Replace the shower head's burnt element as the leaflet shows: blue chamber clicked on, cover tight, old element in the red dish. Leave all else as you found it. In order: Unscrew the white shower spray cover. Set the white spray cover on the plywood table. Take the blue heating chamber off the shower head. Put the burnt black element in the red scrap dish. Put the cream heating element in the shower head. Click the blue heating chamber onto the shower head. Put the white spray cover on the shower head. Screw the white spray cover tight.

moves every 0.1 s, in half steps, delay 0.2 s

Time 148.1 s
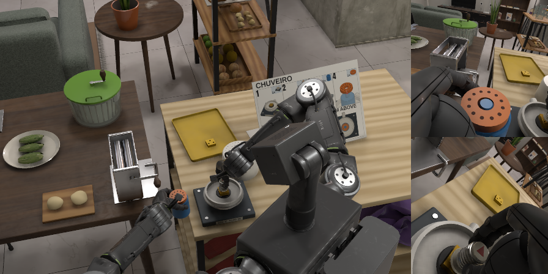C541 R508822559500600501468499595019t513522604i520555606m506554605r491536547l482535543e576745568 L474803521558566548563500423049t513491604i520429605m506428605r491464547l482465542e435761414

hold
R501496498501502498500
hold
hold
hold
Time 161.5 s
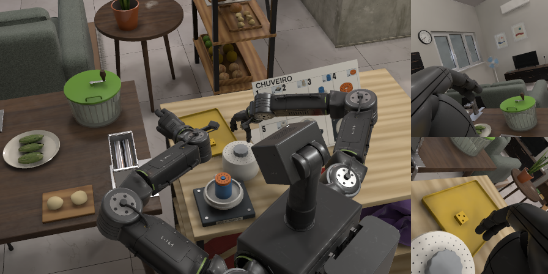C541 R524810604500600500440500580063t512502604i520577605m506577605r491533555l482533550e609752564 L468748551483569570569559459076t513505604i520416605m505417605r492467556l482467550e451726446

R498528499 L489480495501496506500
hold
hold
hold
hold
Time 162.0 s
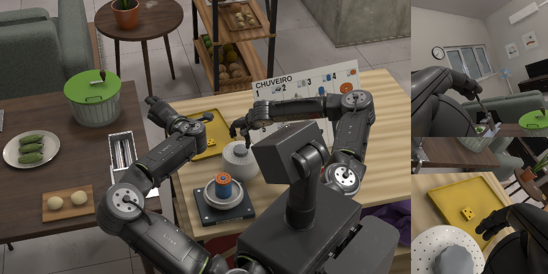C541 R523817604500600500439500580063t512502604i520577605m506577605r491533555l482533550e608753564 L464740550475567570567564462076t513505604i520416605m505417605r492467556l482467550e451724445

hold
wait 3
R499522497t500503500i500499500m500499500
R500546496t500508500i500497500m500496500r500501499l501500499
R500558496t500501500i500498500m500499500r500501500l501500500e486524507
R502550497e491518504
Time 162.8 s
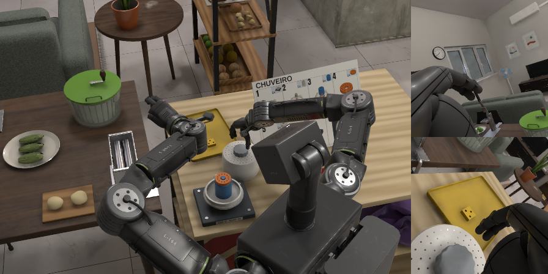C541 R523820604500600500439500579059t513505604i520576605m506576605r491533555l482533550e607754565 L464740550475567570567564462076t513505604i520416605m505417605r492467556l482467550e451724445

R502530497r500500501l500500501e493512503
hold
hold
hold
hold
